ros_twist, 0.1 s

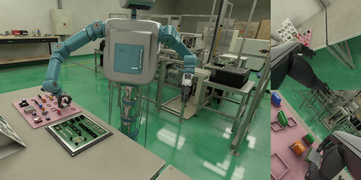R 246 -419 26, 1 -1 -100, -95 32 -1, 20, tips 17 22 107, 17 70 108, 6 44 66. L 256 376 229, 0 0 -100, -100 0 0, 96, tips 15 12 123, 21 -106 124, 4 -106 125. Base. Camera 1200 255 622, -91 -16 -38, -20 98 6

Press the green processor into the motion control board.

right_twist: {linear: {x: 0.001, y: 0.000, z: 0.105}, angular: {x: 0.00, y: 0.00, z: 0.00}}
right_gripper: {position: 0.005}
right_thumb: {thumb_x: 0.005, thumb_y: 0.010, thumb_z: -0.004}
right_index: {index_x: 0.009, index_y: -0.011, index_z: 0.000}
right_middle: {middle_x: 0.000, middle_y: 0.003, middle_z: -0.013}
left_twist: {linear: {x: 0.000, y: 0.000, z: 0.000}, angular: {x: 0.00, y: 0.00, z: 0.00}}
left_gripper: {position: 0.096}
left_thumb: {thumb_x: 0.000, thumb_y: 0.000, thumb_z: 0.000}
left_index: {index_x: 0.000, index_y: 0.000, index_z: 0.000}
left_middle: {middle_x: 0.000, middle_y: 0.000, middle_z: 0.000}
cmd_vel: {linear: {x: 0.000, y: 0.000}, angular: {z: 0.00}}
